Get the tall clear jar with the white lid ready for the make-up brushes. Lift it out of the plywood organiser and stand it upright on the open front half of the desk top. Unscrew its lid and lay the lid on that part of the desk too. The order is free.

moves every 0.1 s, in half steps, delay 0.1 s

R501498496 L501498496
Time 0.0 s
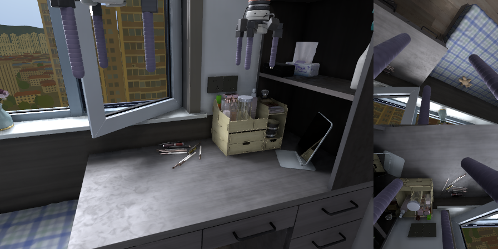C522 R555524435500600500453500412116e573433342 L468515346500600500452500412116e506442255

R504502509500504500500e484508514
R508508529500512500495e464516532
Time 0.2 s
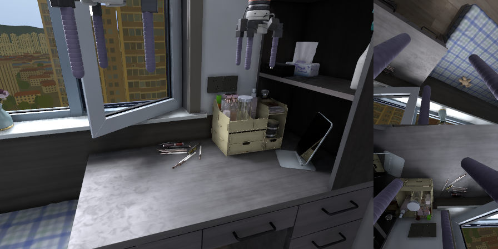C522 R555524437500600500450500413116e572434342 L468514345500600500452500412116e506442255

R515518556500520500500e462524554
R520528578500528500492e474532578
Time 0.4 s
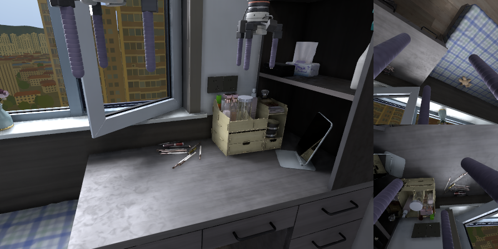C522 R557526442500600500445500416111e568436348 L468514345500600500452500412116e506442255

R524532592502534501500e485538591
R525532594502534501496e489542592
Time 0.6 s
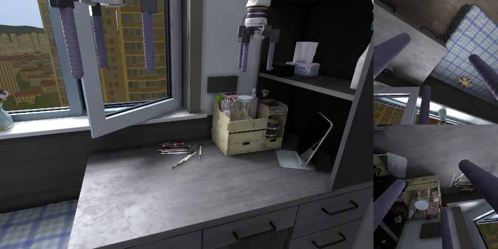C522 R560531455500600499432499426104e567440358 L468515346500600500452500412116e506443255

R525530590502534501500
R523530588502534501497
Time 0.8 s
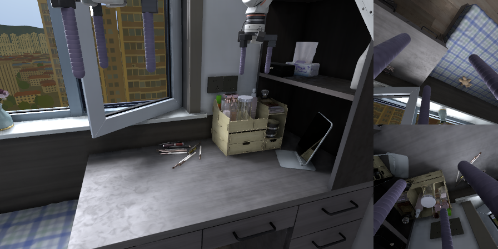C522 R562534463500600499426499433104e566445368 L468515346500600500452500412116e506442255

R523530589502534501500
R524534592502534499497
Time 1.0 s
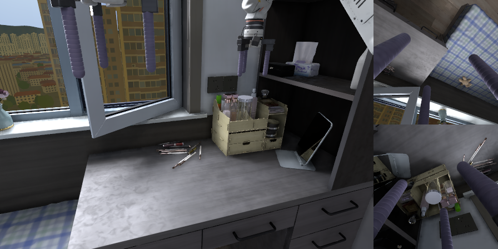C522 R564537473500600499418499443101e567451378 L468515346500600500452500412116e506442254

R522538591504534499500
R523542589504534501497
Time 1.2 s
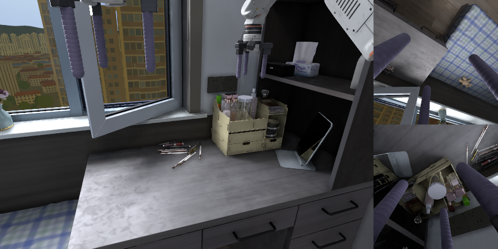C522 R566542484500600499411500455098e568459387 L468515346500600500452500412116e506442254

R520544576502528501500e512584576
R516544561502522501500
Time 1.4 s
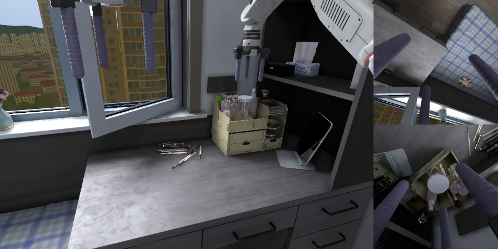C522 R569547493500600499406500465095e570468396 L468515346500600500452500412116e506442254

R509538542504514501500
R504532522
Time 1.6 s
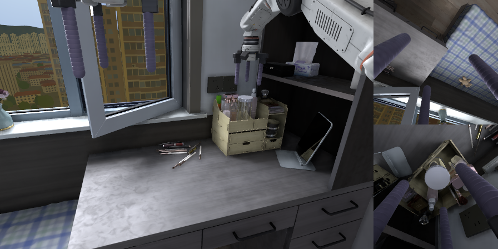C522 R570552499500600499404500471095e571474401 L468515346500600500452500412116e506442254

R502520507
R501504498502500501500
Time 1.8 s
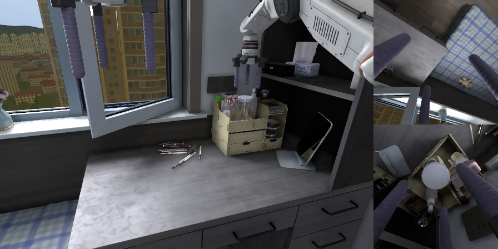C522 R570555500500600500404500471095e572476402 L468515346500600500452500412116e506442254

R501498496
hold
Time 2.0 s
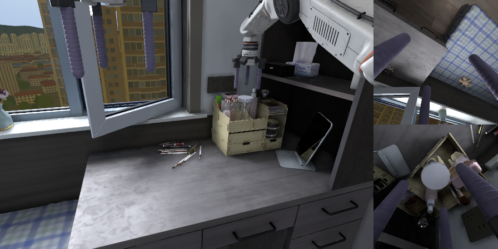C522 R570555500500600500404500471095e572476402 L468514346500600500452500412116e506442254

hold
hold
hold
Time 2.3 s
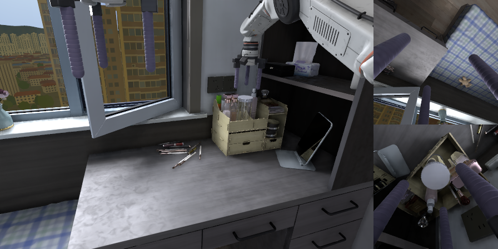C522 R570555500500600500404500471095e572476402 L468515346500600500452500412116e506442254

R500494494
hold
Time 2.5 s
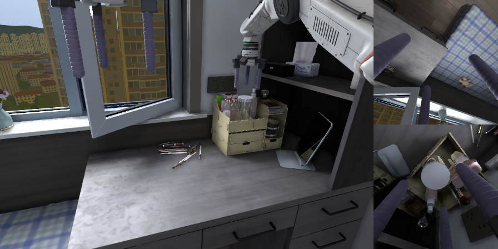C522 R570555500500600500404500471095e572475402 L468515346500600500452500412116e506442254

R502494494
hold
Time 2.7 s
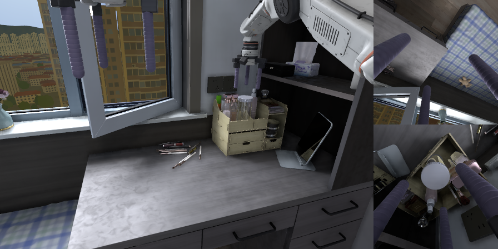C522 R570555500500600500404500471095e572475401 L468515346500600500452500412116e506442254

hold
R501522496
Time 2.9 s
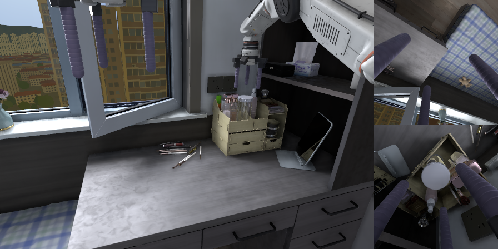C522 R570555500500600500404500471095e572475401 L468515346500600500452500412116e506442254

R502544494
R502552494
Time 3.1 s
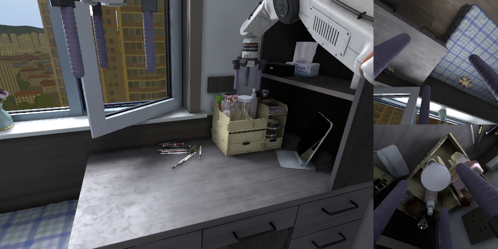C522 R570561499500600500404500471095e571477402 L468515346500600500452500412116e506442254

R501550496500500500491
R501538496
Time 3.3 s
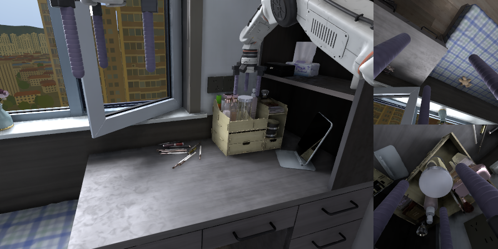C522 R570566499500600500404500471095e570479403 L468515346500600500452500412116e506442254

R501526496
R501510496
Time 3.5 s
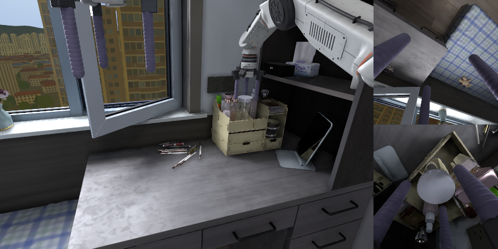C522 R570570499500600500404500471086e570480404 L468515346500600500452500412116e506442254

hold
hold
